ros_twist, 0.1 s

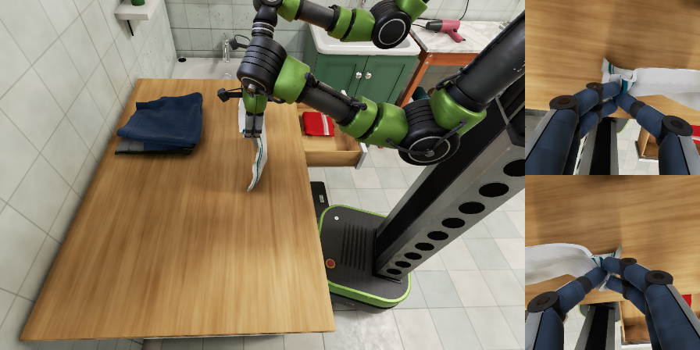R 602 6 1084, 16 6 -98, 28 -96 -1, 0, tips 0 -16 144, 12 -2 145, -12 -1 144. L 539 207 1085, 6 2 -100, 34 -94 0, 0, tips 0 13 144, 12 0 145, -12 -1 146. Base. Camera 380 705 1564, 15 -60 -78, -96 -28 3

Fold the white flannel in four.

right_twist: {linear: {x: -0.069, y: -0.024, z: -0.066}, angular: {x: -0.05, y: 0.07, z: 0.00}}
right_gripper: {position: 0.000}
right_thumb: {thumb_x: 0.000, thumb_y: 0.000, thumb_z: 0.000}
right_index: {index_x: 0.000, index_y: 0.000, index_z: 0.000}
right_middle: {middle_x: 0.000, middle_y: 0.000, middle_z: 0.000}
left_twist: {linear: {x: -0.070, y: -0.023, z: -0.063}, angular: {x: 0.02, y: 0.01, z: -0.01}}
left_gripper: {position: 0.000}
left_thumb: {thumb_x: 0.000, thumb_y: 0.000, thumb_z: 0.000}
left_index: {index_x: 0.000, index_y: 0.000, index_z: 0.000}
left_middle: {middle_x: 0.000, middle_y: 0.000, middle_z: 0.000}
cmd_vel: {linear: {x: 0.000, y: 0.000}, angular: {z: 0.00}}
